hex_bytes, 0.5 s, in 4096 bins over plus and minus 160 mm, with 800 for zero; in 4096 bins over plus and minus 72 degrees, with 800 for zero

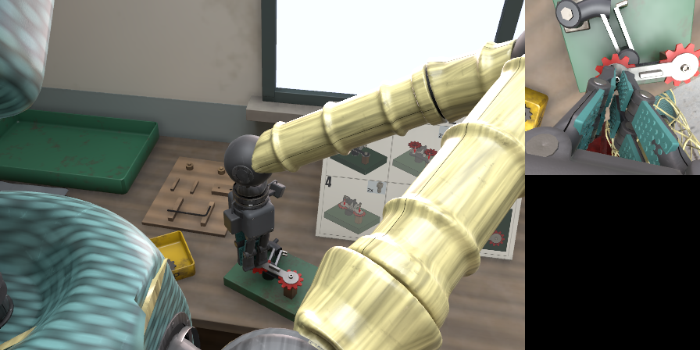R -26 800 754, 0 100 -1, 51 -1 -86, 7. Camera 897, -1 62 78, 100 1 0

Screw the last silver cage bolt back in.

84376F80180280AE45FFF
